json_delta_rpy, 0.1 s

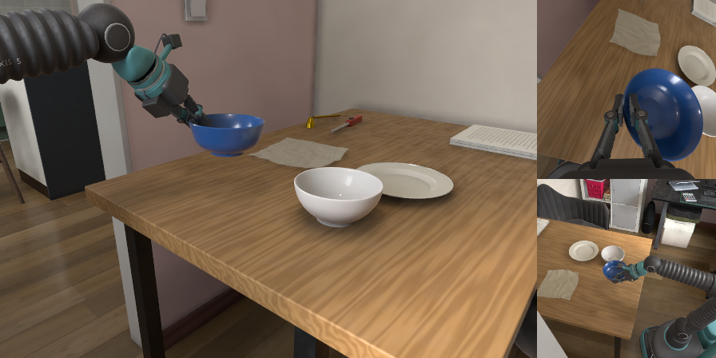R 474 -168 143, 68 -22 -69, -5 -96 26, 8. Camera -169 -537 322, 87 32 -37, 34 -94 0

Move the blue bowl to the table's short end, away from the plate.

{"arm": {"position": {"x": 5.4, "y": 22.0, "z": -1.0}, "rotation": {"roll": 0.1, "pitch": 0.0, "yaw": 2.6}, "grip": 0.00}}
